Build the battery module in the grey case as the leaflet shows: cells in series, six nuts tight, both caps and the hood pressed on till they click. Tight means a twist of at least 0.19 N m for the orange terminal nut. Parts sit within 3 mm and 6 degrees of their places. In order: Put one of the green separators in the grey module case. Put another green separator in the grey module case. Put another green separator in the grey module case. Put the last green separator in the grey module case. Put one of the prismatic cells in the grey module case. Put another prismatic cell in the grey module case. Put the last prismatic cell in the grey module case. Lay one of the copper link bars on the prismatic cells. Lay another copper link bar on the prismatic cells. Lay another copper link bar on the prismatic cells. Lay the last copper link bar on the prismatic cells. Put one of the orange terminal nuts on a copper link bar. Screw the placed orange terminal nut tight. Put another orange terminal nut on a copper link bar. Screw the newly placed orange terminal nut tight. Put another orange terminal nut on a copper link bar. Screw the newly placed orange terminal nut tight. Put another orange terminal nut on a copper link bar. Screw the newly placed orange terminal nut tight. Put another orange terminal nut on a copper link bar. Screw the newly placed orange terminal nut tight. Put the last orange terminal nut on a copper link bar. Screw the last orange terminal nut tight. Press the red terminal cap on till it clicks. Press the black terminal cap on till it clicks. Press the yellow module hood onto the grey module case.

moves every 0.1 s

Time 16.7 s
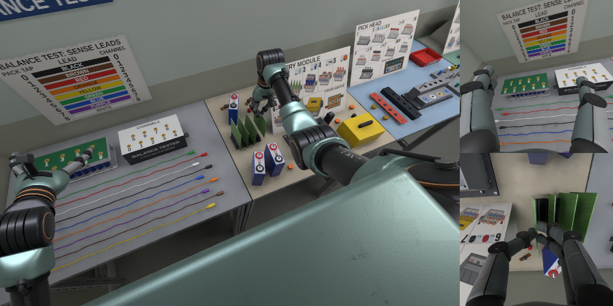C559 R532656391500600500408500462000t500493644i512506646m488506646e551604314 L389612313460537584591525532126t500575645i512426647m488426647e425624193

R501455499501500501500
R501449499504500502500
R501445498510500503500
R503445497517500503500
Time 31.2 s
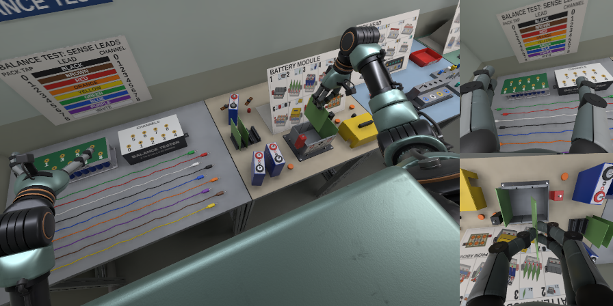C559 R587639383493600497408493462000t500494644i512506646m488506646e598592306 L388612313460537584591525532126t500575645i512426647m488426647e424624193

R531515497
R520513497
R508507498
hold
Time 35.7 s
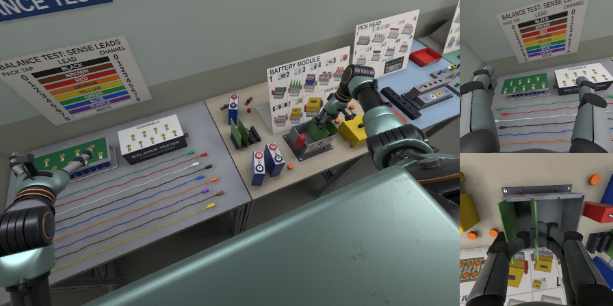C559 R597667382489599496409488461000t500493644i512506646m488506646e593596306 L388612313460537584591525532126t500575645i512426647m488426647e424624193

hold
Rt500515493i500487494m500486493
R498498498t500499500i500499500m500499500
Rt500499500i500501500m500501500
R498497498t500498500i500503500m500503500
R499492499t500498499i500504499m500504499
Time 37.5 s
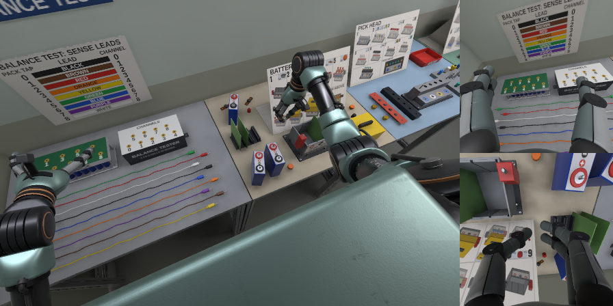C559 R552655383495600498408495461013t500484646i512514646m488514647e575607306 L388612313460537584591525532126t500575645i512426647m488426647e425624193

R442503499501500498500
R442502499500500498500
R442502499501501498500
R448502499501500498500
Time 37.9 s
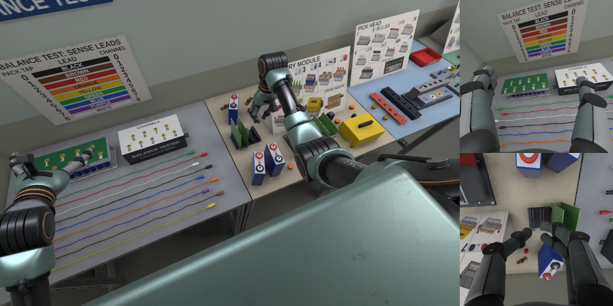C559 R528656383498600499408498462013t500484646i512514646m488514647e555610308 L389612313460537584591525532126t500575645i512426647m488426647e425624193

R455502499501500498500
R466500499
R476500499
R489500499
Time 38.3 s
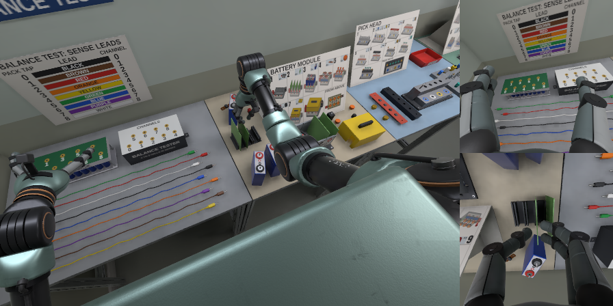C559 R515657383500600500408499462013t500484646i512514646m488514647e542609309 L389612313460537584591525532126t500575645i512426647m488426647e425624193

R497499499
hold
hold
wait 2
R501500499
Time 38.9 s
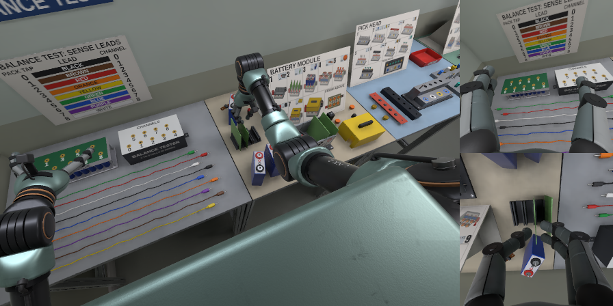C559 R515657383499600500408499462013t500484646i512514646m488514647e541608308 L389612313460537584591525532126t500575645i512426647m488426647e425624193

R502500500
hold
hold
hold
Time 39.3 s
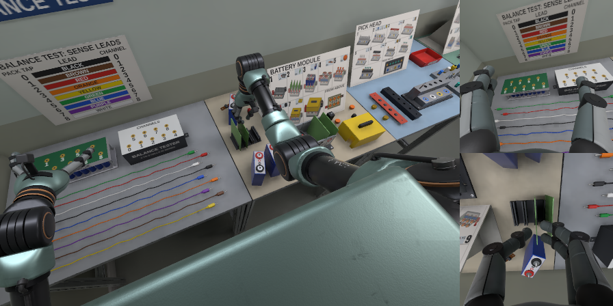C559 R515657383499600500408499462013t500484646i512514646m488514647e542608309 L389612313460537584591525532126t500575645i512426647m488426647e425624193

R501504499
R502509499500499499500
R503515498
R502517499501499500500
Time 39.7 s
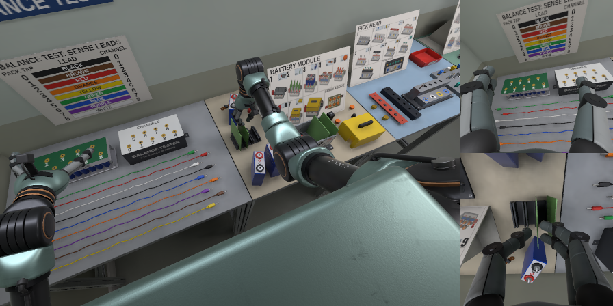C559 R516662383500600500408500461013t500484646i512514646m488514647e542609308 L389612313460537584591525532126t500575645i512426647m488426647e425624193

R501519499
R501516499t500504500i500496500m500496500
R501512498t500505500m500495500
R501508498t500505500i500496500m500495500
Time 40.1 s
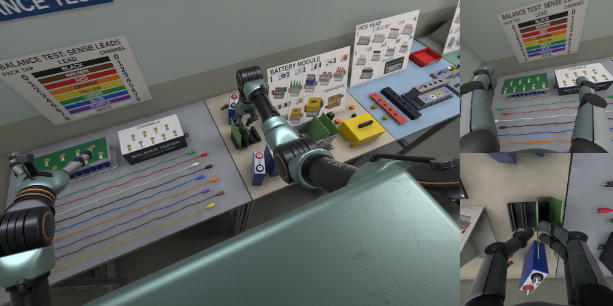C559 R516668383500600500408500460006t500488646i512511646m488511647e542609308 L389612313460537584591525532126t500575645i512426647m488426647e425624193

R500504499500500500500t500505500i500495500m500494500
Rt500505500m500495500
Rt500505500i500495500m500495500
Rt500506498i500496499m500495498
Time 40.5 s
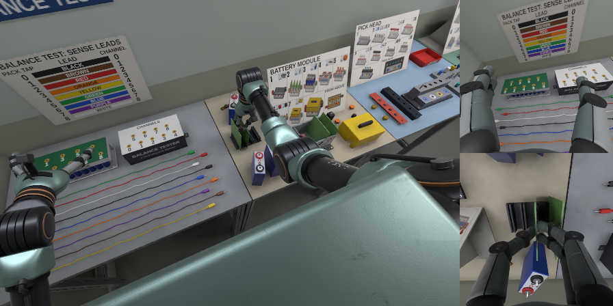C559 R516669383500600500408500460000t500492646i512508647m488507648e541609308 L389612313460537584591525532126t500575645i512426647m488426647e425624193

Rt500517490i500487493m500486492
Rt500528482i500479488m500477487
Rt500530479i500476486m500475485
hold
R501497499
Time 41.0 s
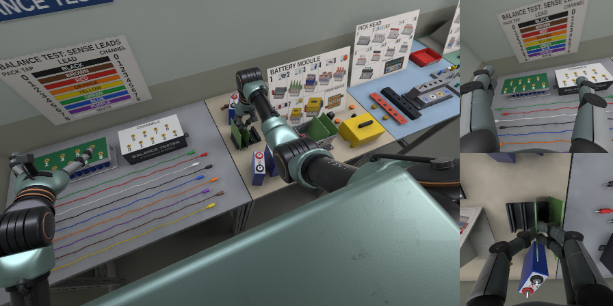C559 R516669383500600500408500460000t500494645i512507646m488506646e541609308 L389612313460537584591525532126t500575645i512426647m488426647e425624193

R501491499m500475486
R501484499
R501476499
R501469499
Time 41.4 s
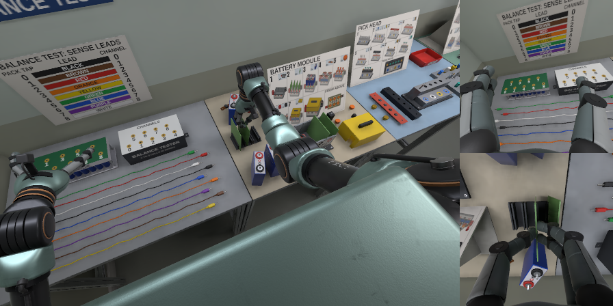C559 R516663383500600500408500460000t500494645i512507646m488506646e542609308 L389612313460537584591525532126t500575645i512426647m488426647e425624193

R501462499
R503458499501500500500
R509453498505500502500
R518448497510500504500
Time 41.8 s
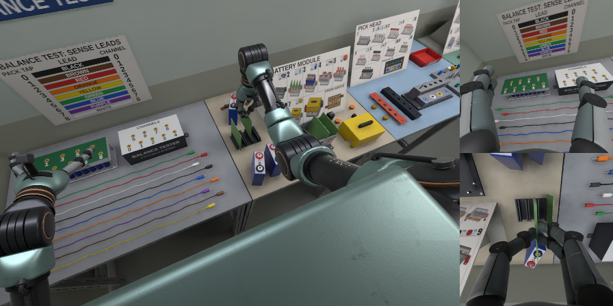C559 R517646383499600503408500461000t500494645i512507646m488506646e544609309 L389612313460537584591525532126t500575645i512426647m488426647e425624193

R531451495514500504500
R543459494515500504500
R553470494510500502500
R559478495503501500500
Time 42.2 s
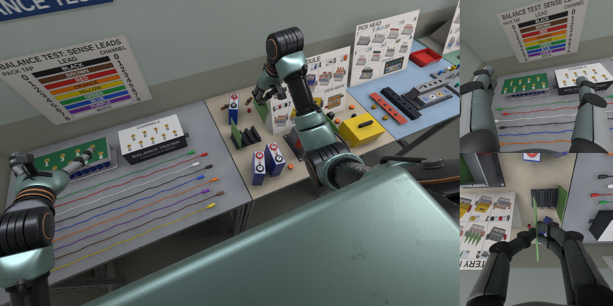C559 R534629382494597522408504461000t500494645i512507646m488506646e565611305 L389612313460537584591525532126t500575645i512426647m488426647e425624193

R560488496495501499500
R562494497491500498500
R563500497487500499500
R562505496485500501500
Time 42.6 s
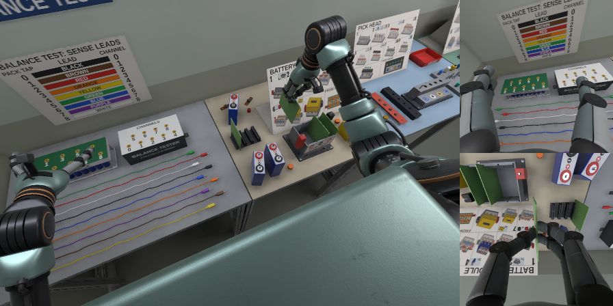C559 R559626380496599511408501461000t500494645i512507646m488506646e589600306 L388612313460537584591525532126t500575645i512426647m488426647e424624193

R560512495487501502500
R557519495491500502500
R546527495496500501500
R533531496
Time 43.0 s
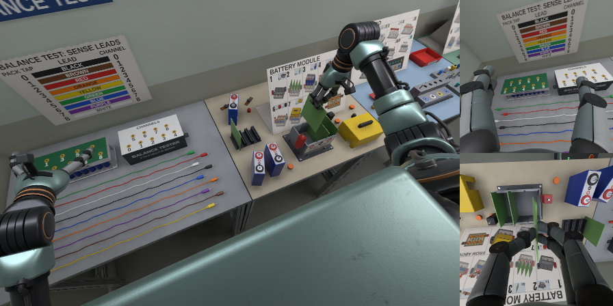C559 R582635378493600497408493462000t500494645i512507646m488506646e601592303 L388612313460537584591525532126t500575645i512426647m488426647e424624193

R516528497500500500500
R506522498
R501512498500500500500
R499504498
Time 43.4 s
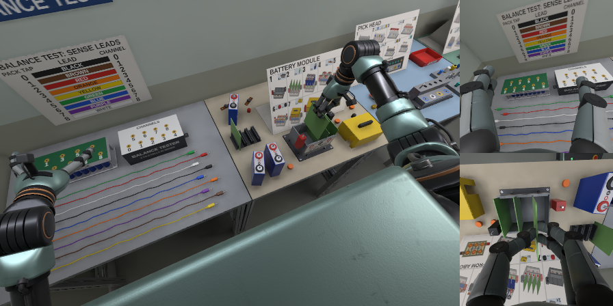C559 R587645378493600497408492462000t500494645i512507646m488506646e602593301 L388612313460537584591525532126t500575645i512426647m488426647e424624193

hold
hold
hold
R500498499
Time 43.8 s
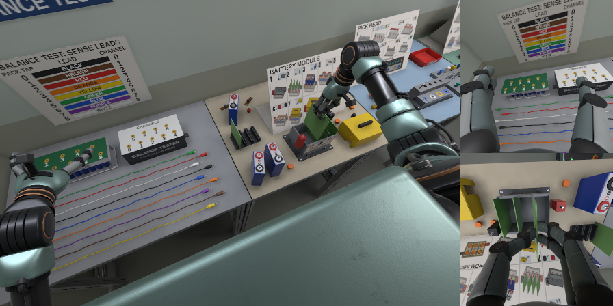C559 R587645378493600497408492462000t500494645i512507646m488506646e602593301 L388612313460537584591525532126t500575645i512426647m488426647e424624193

hold
hold
hold
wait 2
R500500498499499500500
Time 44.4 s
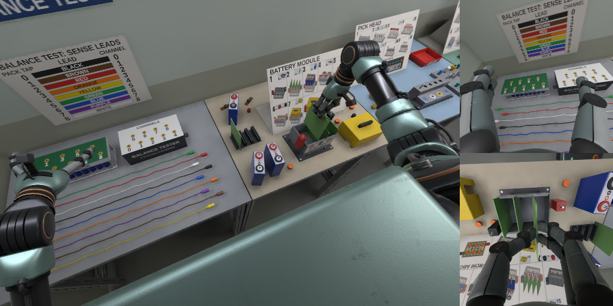C559 R587645378493600497408492462000t500494645i512507646m488506646e602593301 L388612313460537584591525532126t500575645i512426647m488426647e424624193

R500502497
R499503498499499500500
R500503498
R500504498
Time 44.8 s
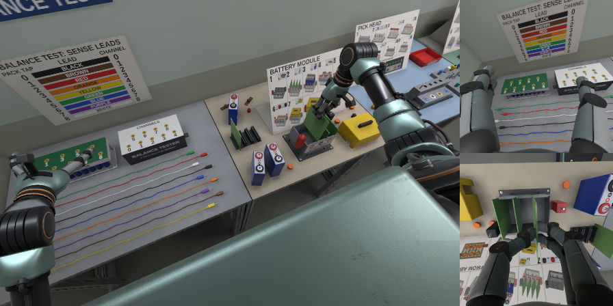C559 R587646378493600495408492461000t500494645i512507646m488506646e601594301 L388612313460537584591525532126t500575645i512426647m488426647e424624193

R500505498
R499505498
R499504499
hold
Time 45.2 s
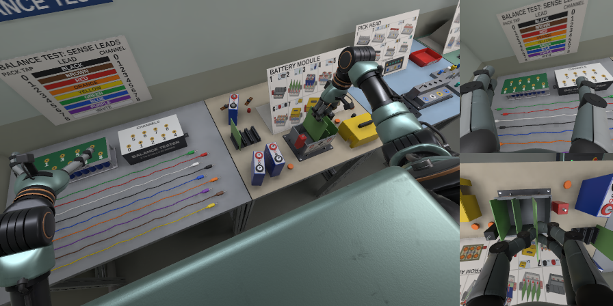C559 R587649378493600495408491461000t500494644i512507646m488506646e600595301 L388612313460537584591525532126t500575645i512426647m488426647e424624193

Rt500528481i500476486m500474485
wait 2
R500499498
R500500498
R500504498
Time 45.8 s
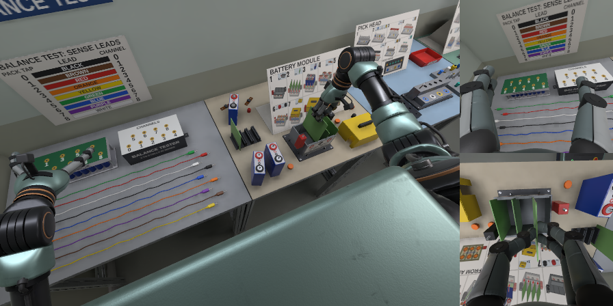C559 R587649378493600495408492461000t500494645i512507646m488506646e600595301 L388612313460537584591525532126t500575645i512426647m488426647e424624193

R499510498
R499518498
R499523499
R499525499
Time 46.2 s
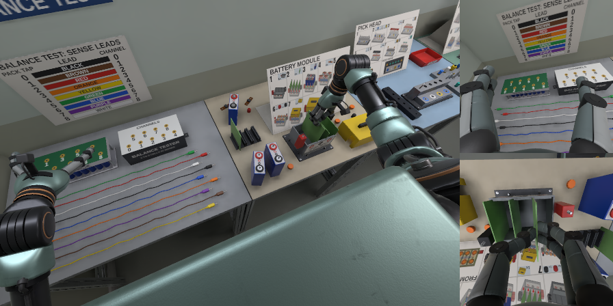C559 R587656378493600495408491461000t500494645i512507646m488506646e597598301 L388612313460537584591525532126t500575645i512426647m488426647e424624193

R500525499
R500520498
R500514498
R500507498
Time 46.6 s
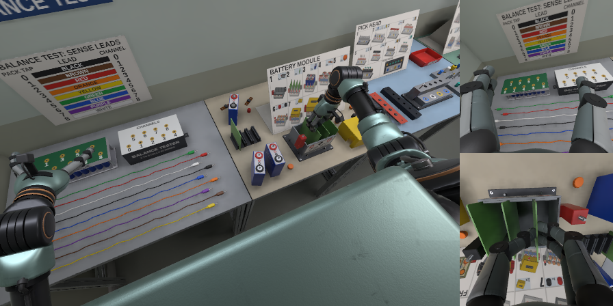C559 R587666378493600495408491461000t500494645i512507646m488506646e594601301 L388612313460537584591525532126t500575645i512426647m488426647e424624193

R500504499
R500502499
R499501499
hold
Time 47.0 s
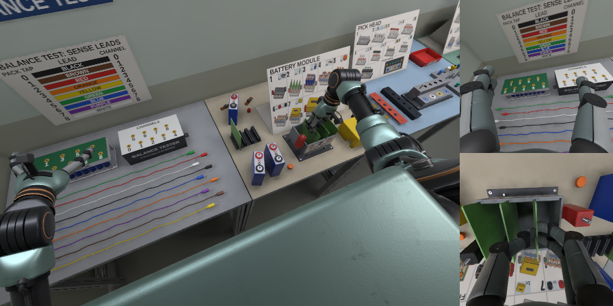C559 R587667378493600495408492461000t500494645i512507646m488506646e593601301 L388612313460537584591525532126t500575645i512426647m488426647e424624193

hold
R500499498
hold
Rt500515492i500487494m500486494
Rt500499500i500499500m500499500
R499498499t500499500i500501500m500501500
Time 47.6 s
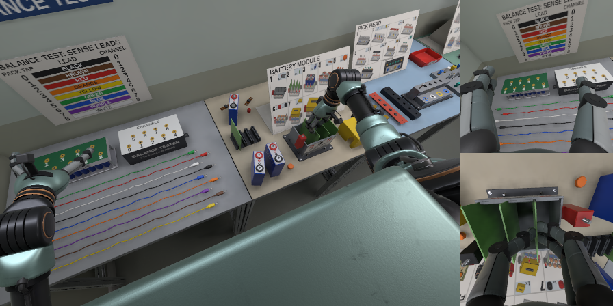C559 R587667378493600495408492461000t500492645i512507646m488507647e593601301 L388612313460537584591525532126t500575645i512426647m488426647e424624193

Rt500498500i500503500m500503500
Rt500498499i500504499m500504499
Rt500495500i500506500m500507500
Rt500494500
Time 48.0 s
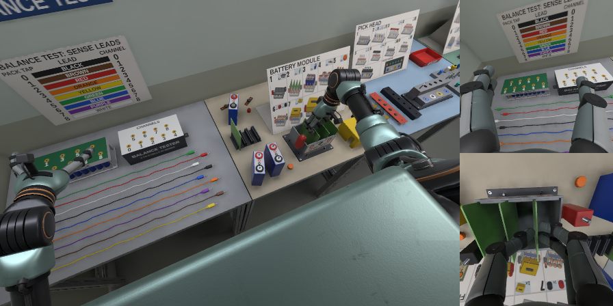C559 R587667378493600495408492461007t500488645i512512646m488512646e593601301 L388612313460537584591525532126t500575645i512426647m488426647e424624193

hold
Rm500501500
hold
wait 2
R500495498
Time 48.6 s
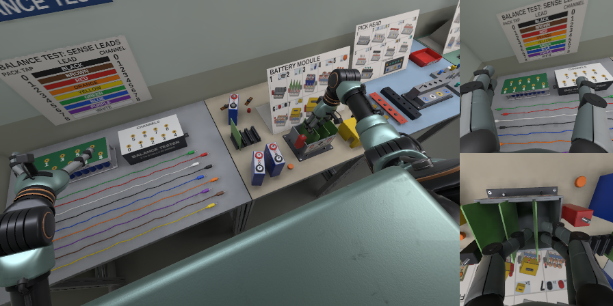C559 R587667378493600495408492461013t500485645i512514646m488514647e593601301 L388612313460537584591525532126t500575645i512426647m488426647e424624193

R500489498
R500482499
R500474499
R492473499
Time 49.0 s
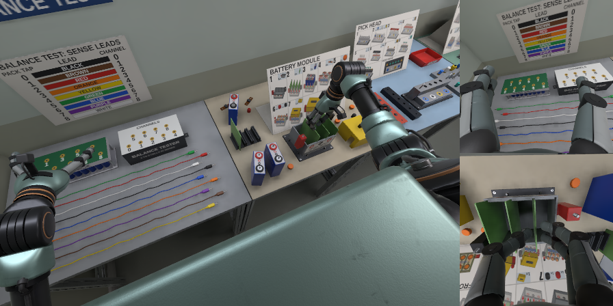C559 R587659378493600496408492461013t500485645i512514646m488514647e596599301 L388612313460537584591525532126t500575645i512426647m488426647e424624193

R479477499
R464484500501500499500
R453492500501500498500
R445497500
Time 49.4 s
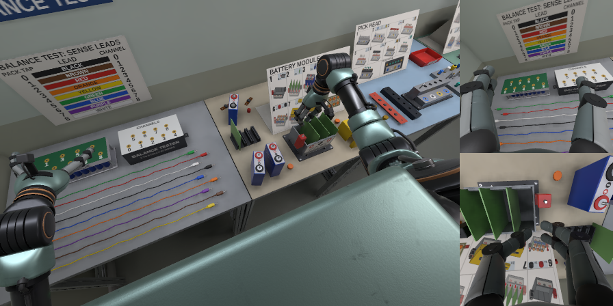C559 R571654378495600496408494461013t500485645i512514646m488514647e591602302 L388612313460537584591525532126t500575645i512426647m488426647e424624193

R443498500501500499500
R443500500501500498500
R443501500501501498500
R443501500501501499500
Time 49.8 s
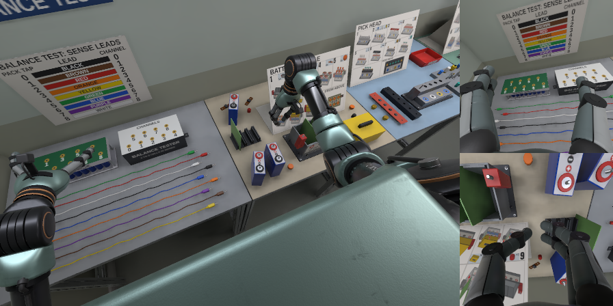C559 R547655379497600498408496461013t500485645i512514646m488514647e573610304 L388612313460537584591525532126t500575645i512426647m488426647e425624193

R442502500501500499500
R443502500501500499500
R444502500501500498500
R445502500
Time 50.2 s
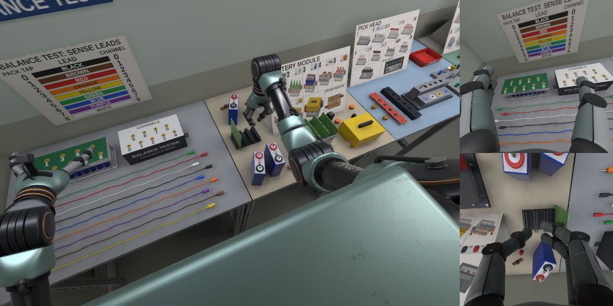C559 R523656380499600499408498461013t500485645i512514646m488514647e551612306 L388612313460537584591525532126t500575645i512426647m488426647e425624193

R452502500501500499500
R462501500
R472500499501501499500
R484500500
